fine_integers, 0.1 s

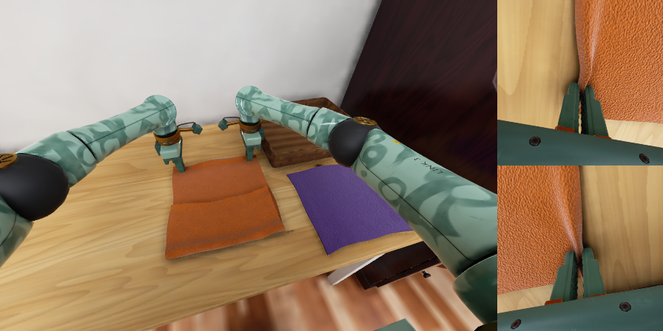R 669 -141 795, 0 2 -100, 100 -2 0, 8. L 671 100 795, 0 -1 -100, -100 2 0, 5. Base. Head -14 46. Camera 204 -20 1238, 68 -17 -72, -25 -97 0
66868,-14066,79526,-22388,-21888,-194,814,67072,9966,79507,21903,-22425,92,500,0,0,0,-2499,7988

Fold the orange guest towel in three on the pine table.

66030,-14105,80392,-22454,-21956,-444,843,66246,9976,80174,22012,-22539,246,403,4,3,0,-2476,7988
